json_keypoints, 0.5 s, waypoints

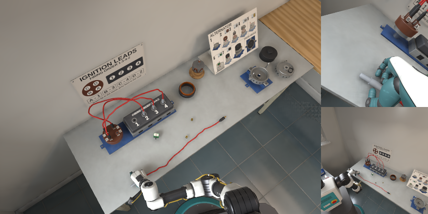R 388 -422 0, 6 3 -100, 38 -92 0, 18, tips 17 24 106, 17 71 108, 6 44 74, -10 40 66, -21 40 59. Base. Camera 294 -216 1374, -10 -42 -90, -97 24 -1
{"arm": {"points": [380.8, -425.1, 119.3, 381.2, -403.8, -0.4, 395.8, -439.2, -0.5], "thumb": [17.0, 23.9, 106.2], "index": [17.1, 70.5, 107.8], "middle": [6.5, 43.7, 73.7], "ring": [-10.1, 40.3, 66.1], "little": [-21.2, 39.5, 59.4]}, "base": [0.0, 0.0, 0.000]}

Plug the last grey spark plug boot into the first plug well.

{"arm": {"points": [380.6, -424.7, 114.9, 381.1, -403.7, -4.7, 395.6, -439.1, -4.8], "thumb": [17.1, 23.2, 106.3], "index": [16.8, 70.6, 107.8], "middle": [6.5, 43.4, 73.4], "ring": [-10.2, 40.4, 66.2], "little": [-20.9, 39.5, 59.3]}}
